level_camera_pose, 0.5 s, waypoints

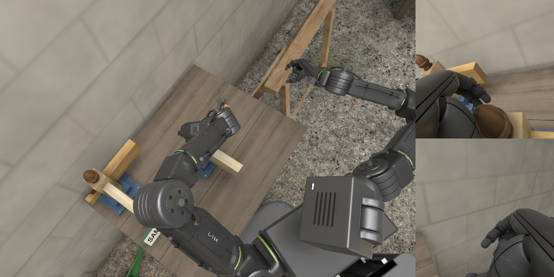R 244 911 599, -64 77 9, -2 -14 99, 23, tips 12 15 104, 13 64 105, 6 37 62, -8 33 55, -18 33 50. L -90 875 361, 1 98 17, 100 0 -2, 50, tips 12 -8 104, 20 -70 105, 5 -70 105, -9 -34 55, -18 -33 50. Base. Camera 1147, -5 93 36, 100 6 0
R561728400436577509498486599023t500500500i500500500m500500500r500500500l500500500 L477719340501598517600500498050t500500500i500500500m500500500r500500500l500500500 B500500500

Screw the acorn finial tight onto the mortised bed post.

L478718340500600500600500506049l500500499
